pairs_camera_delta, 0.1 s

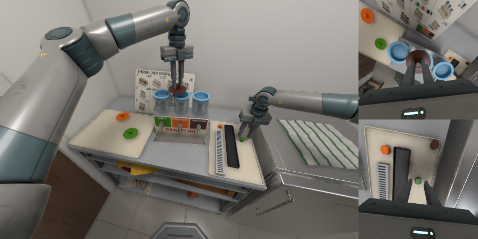R 374 93 688, 0 74 67, 98 13 -15, 41. L -9 -169 584, 0 74 67, 90 -29 33, 21. Base. Head 2 42. Camera 582, 0 -74 -67

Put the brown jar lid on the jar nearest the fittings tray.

R: position x=+0 y=+0 z=+0 | L: position x=+69 y=+7 z=-5 rotation rx=+0.0 ry=+0.7 rz=+0.7 grip=-4 | base forward=+0 left=+0 turn_left=+0.0
